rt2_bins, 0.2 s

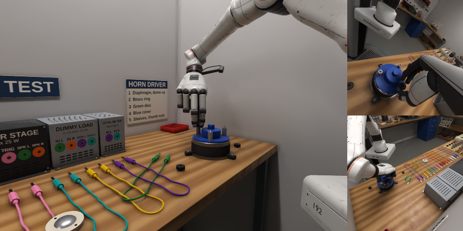R 356 -469 914, -1 0 -100, 12 99 0, 32, tips 21 39 177, 34 93 178, 9 93 177, -14 57 94, -30 55 84. Base. Camera 422 260 1038, 4 -99 -14, -100 -4 0

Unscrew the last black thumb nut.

0 128 128 128 128 128 127 195 128 128 128 128 128 128 128 128 128 128 128 128 128 128 128 128 128 128
